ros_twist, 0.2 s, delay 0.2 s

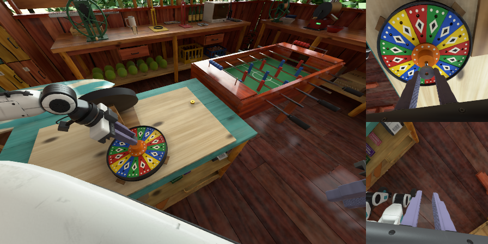R 330 -351 183, 0 0 -100, -9 -100 0, 25. L 347 315 130, 27 -28 -92, 72 69 0, 32. Base. Head 18 49. Camera 144 24 557, 63 21 -75, 31 -95 0

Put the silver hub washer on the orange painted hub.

right_twist: {linear: {x: 0.000, y: 0.000, z: 0.000}, angular: {x: 0.00, y: 0.00, z: 0.00}}
right_gripper: {position: 0.025}
left_twist: {linear: {x: -0.001, y: 0.004, z: -0.034}, angular: {x: 0.00, y: 0.00, z: 0.00}}
left_gripper: {position: 0.000}
cmd_vel: {linear: {x: 0.000, y: 0.000}, angular: {z: 0.00}}
head: {pan: 0.00, tilt: 0.00}
